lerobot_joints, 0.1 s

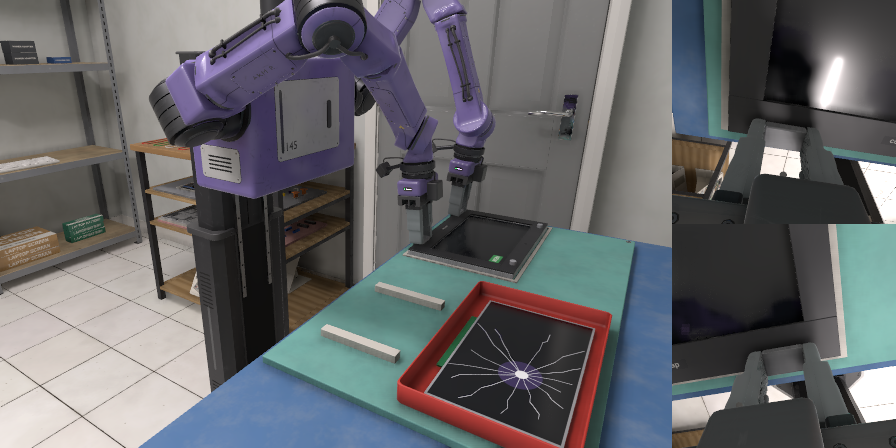R joints 122 -8 59 106 -53 -61 114, 344 89 42, 11 0 -99, 4 -100 0, 33. L joints 155 9 -8 134 -6 -30 11, 338 299 43, -10 -1 -99, 4 -100 0, 33. Torso joints 714. Base. Camera 738 -745 400, -55 76 -35, 81 59 -1
{"right_j1.pos": 122.1, "right_j2.pos": -7.6, "right_j3.pos": 59.1, "right_j4.pos": 106.3, "right_j5.pos": -53.3, "right_j6.pos": -60.8, "right_j7.pos": 113.7, "right_grip.pos": 35, "left_j1.pos": 154.9, "left_j2.pos": 9.4, "left_j3.pos": -8.2, "left_j4.pos": 134.3, "left_j5.pos": -5.8, "left_j6.pos": -29.8, "left_j7.pos": 10.8, "left_grip.pos": 35, "t1.pos": 713.7, "forward.pos": 0.0, "left.pos": 0.0, "turn_left.pos": 0.0}

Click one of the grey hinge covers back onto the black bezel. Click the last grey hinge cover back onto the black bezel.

{"right_j1.pos": 121.9, "right_j2.pos": -7.6, "right_j3.pos": 58.8, "right_j4.pos": 106.1, "right_j5.pos": -53.5, "right_j6.pos": -60.6, "right_j7.pos": 113.5, "right_grip.pos": 0, "left_j1.pos": 154.5, "left_j2.pos": 9.5, "left_j3.pos": -8.2, "left_j4.pos": 134.2, "left_j5.pos": -5.9, "left_j6.pos": -29.6, "left_j7.pos": 10.7, "left_grip.pos": 24, "t1.pos": 713.4, "forward.pos": 0.0, "left.pos": 0.0, "turn_left.pos": 0.0}
